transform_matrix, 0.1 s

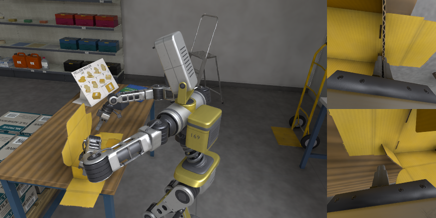R 579 91 893, 25 46 -85, -72 68 15, 0. L 380 370 852, 30 11 -95, -35 93 0, 2. Base. Camera -432 944 1723, 47 -74 -48, -84 -54 3
right matrix: -0.644 -0.722 0.252 0.579 -0.579 0.676 0.457 0.091 -0.500 0.148 -0.853 0.893; gripper: 0.000
left matrix: -0.885 -0.355 0.300 0.380 -0.336 0.935 0.115 0.370 -0.321 0.001 -0.947 0.852; gripper: 0.002
base: 0.000 0.000 0.000

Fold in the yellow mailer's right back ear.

right matrix: -0.612 -0.761 0.217 0.597 -0.605 0.627 0.491 0.098 -0.509 0.169 -0.844 0.862; gripper: 0.001
left matrix: -0.899 -0.347 0.269 0.380 -0.334 0.938 0.094 0.370 -0.284 -0.005 -0.959 0.841; gripper: 0.000
